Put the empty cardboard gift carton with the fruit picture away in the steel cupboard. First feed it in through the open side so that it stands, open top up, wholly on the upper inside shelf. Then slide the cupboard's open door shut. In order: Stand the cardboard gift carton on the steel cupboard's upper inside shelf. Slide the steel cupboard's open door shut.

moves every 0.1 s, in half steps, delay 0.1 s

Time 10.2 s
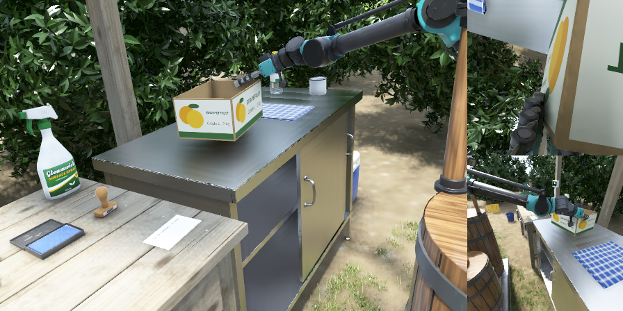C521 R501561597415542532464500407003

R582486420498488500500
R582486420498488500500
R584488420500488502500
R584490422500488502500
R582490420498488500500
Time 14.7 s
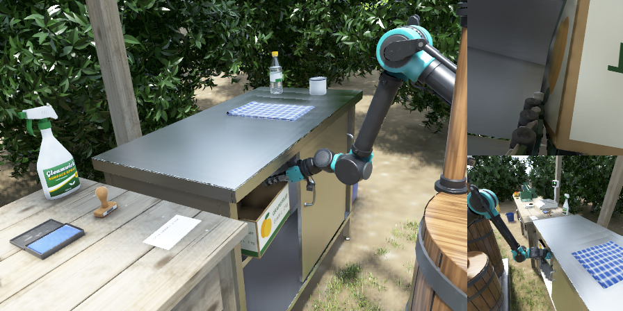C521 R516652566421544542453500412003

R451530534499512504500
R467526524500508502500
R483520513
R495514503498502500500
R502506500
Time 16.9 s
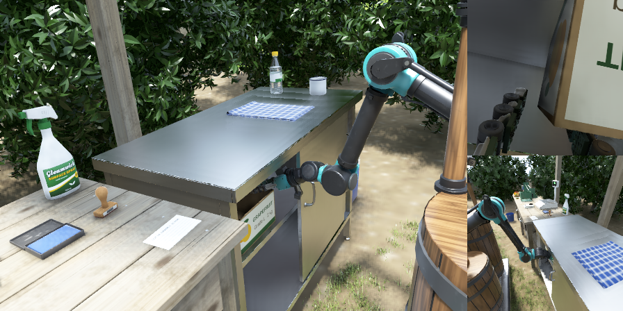C521 R510659570424542550445500416044

R579452450498500498500
R577450457494498491500
R573454469489496482500
R581476468486498477500
R594500463484500477500
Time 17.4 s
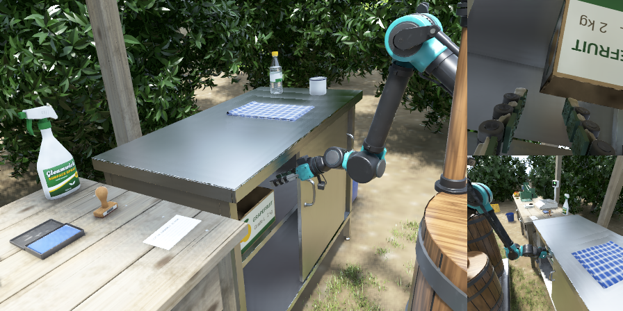C521 R530647559427549547446500416044

R605512473484500477500
R608516488484500477500
R608518500486502477500
R603518505488502477500
R578512506491502482500
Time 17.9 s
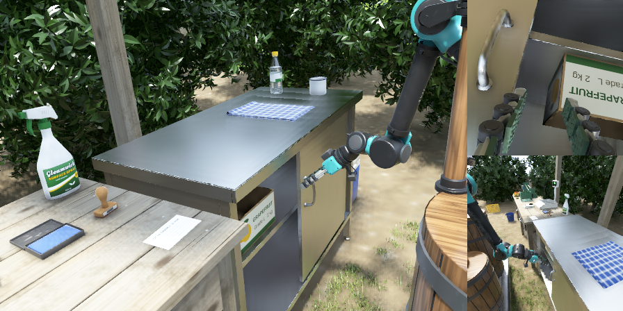C521 R557650553439569538446499416044

R552508506494502489500
R524504502
R508500501
hold
hold
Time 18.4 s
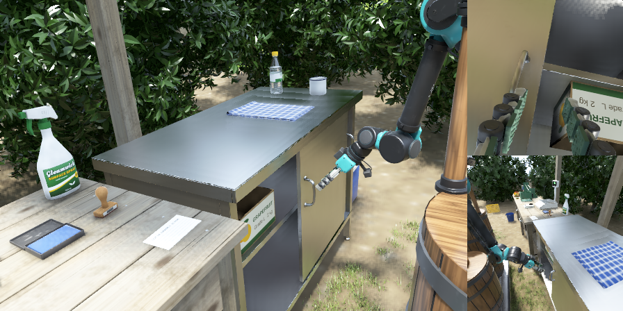C521 R569652555446576536445500416044

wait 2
R507506507497500495500
R511518518494500491500
R514536535490500486500
R514550545487500481500
R499558551489500482500
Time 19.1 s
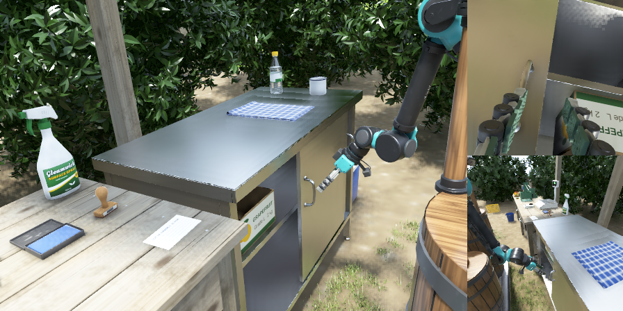C521 R571657559451581532445500416044

R479556545492500486500
R469546535496500491500
R469532525497500495500
R477520514
R484510507
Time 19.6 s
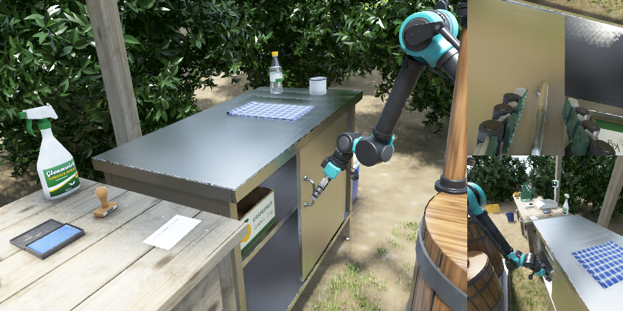C521 R566671570460588526446500416044

R493502503
hold
hold
hold
R500498498500500498463
hold
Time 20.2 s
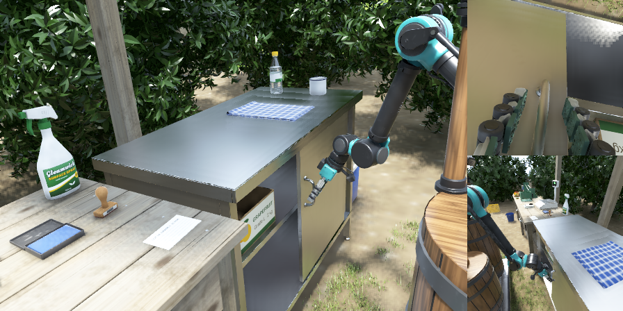C521 R564673571460588526445500416044

hold
hold
R500496498
hold
hold
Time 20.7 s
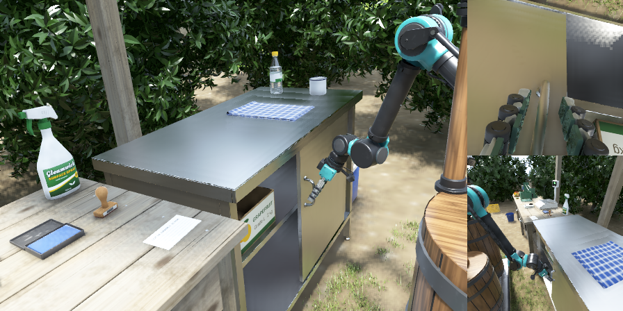C521 R564673571461588526445500416024

hold
hold
hold
R496496491500500502496
R489496482
R478496465
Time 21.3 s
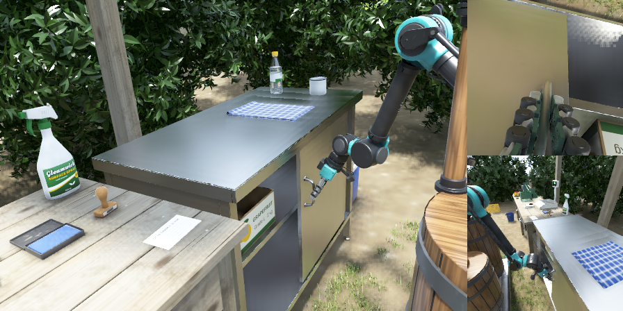C521 R564673571461588526445500416011

R467496447
R454496428
R444496410
R435496400
R434496396
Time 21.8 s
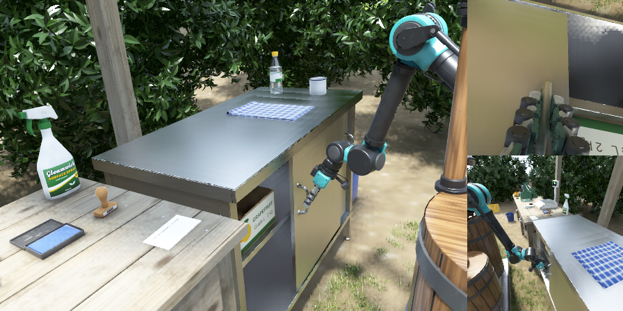C521 R552673553461588527445501417011

R432496396
R432496394
R432496394
R434496396
R434496396
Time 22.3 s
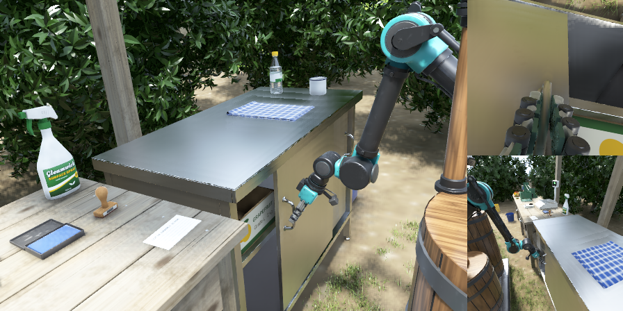C521 R535673527461588527445501417011

R432496394
R432496394
R432496396
R434496396
R434496396
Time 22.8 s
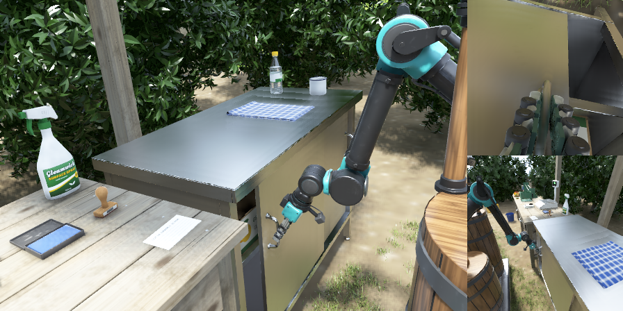C521 R518673501461588527445501417011

R437496403
R445496412
R454496428
R466496443
R475496459
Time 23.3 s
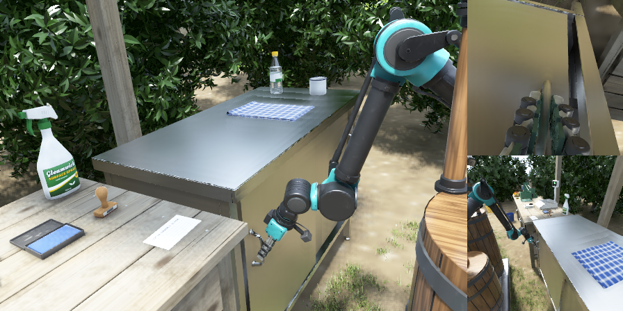C521 R506673482461588527445501417011

R481496470
R488496479
R493496484
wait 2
R492496486498498502540
R493496484498498502540
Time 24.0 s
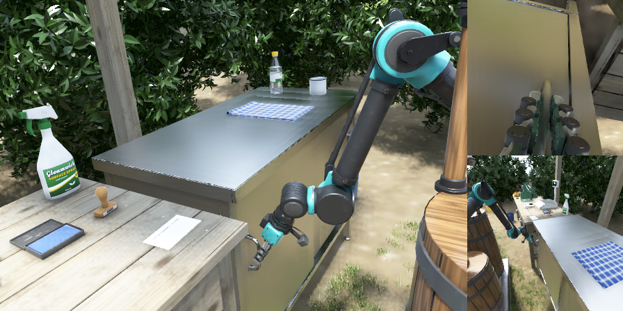C521 R504673480461588527445501417011

R493496484498498502540
R493496484498498502540
R497498493500500500540
R500498498500500500537
hold
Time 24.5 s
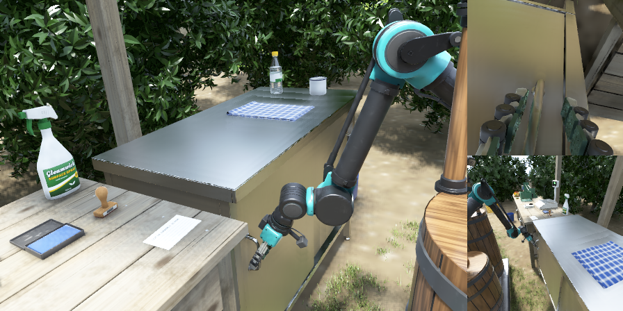C521 R503673478461588526445501416055

R500496500
hold
hold
R507494495
R516484491
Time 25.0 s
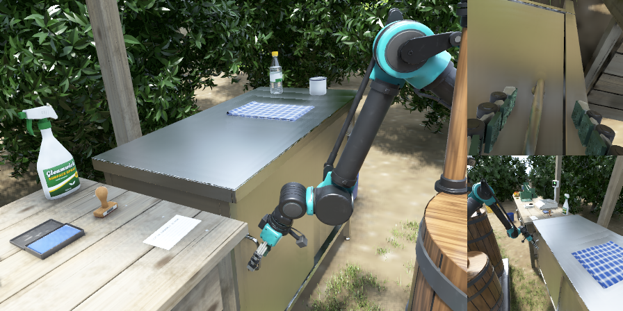C521 R503672478461588526445500416066

R532468480
R551452467
R565438459
R569434458
R562442463
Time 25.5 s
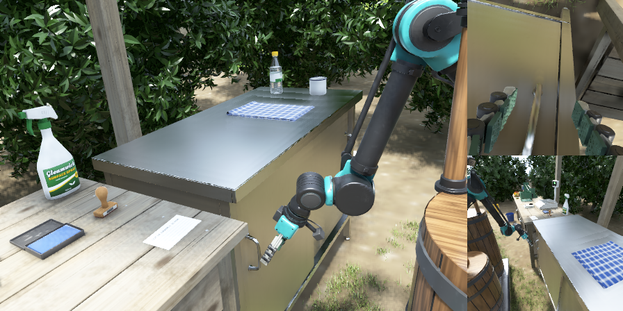C521 R517659469461588526445500416066

R544458472
R525476484
hold
hold
R500498498
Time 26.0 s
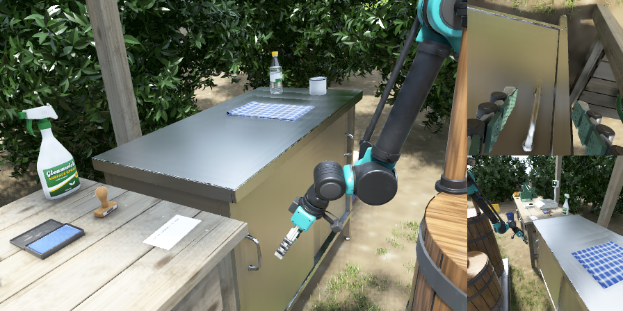C521 R523654465461588526445500416066

hold
hold
hold
hold
hold
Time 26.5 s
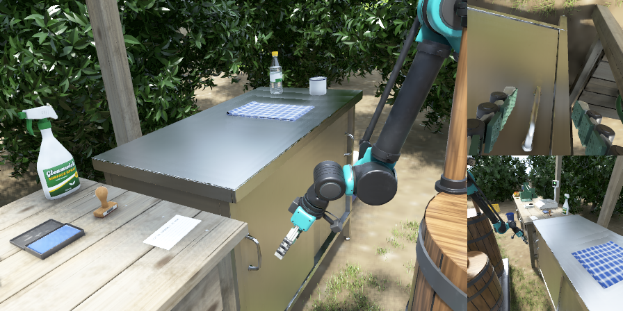C521 R523654465461588526445500416066

hold
hold
hold
hold
hold
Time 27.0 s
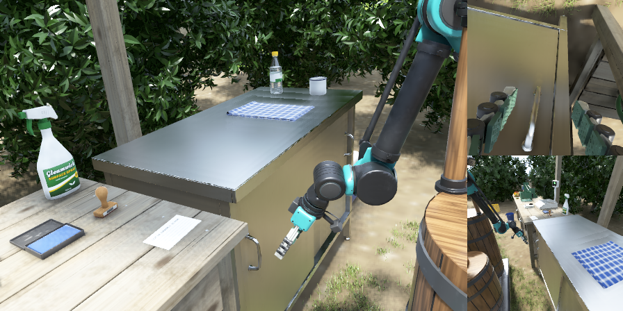C521 R523654465461588526445500416066

done
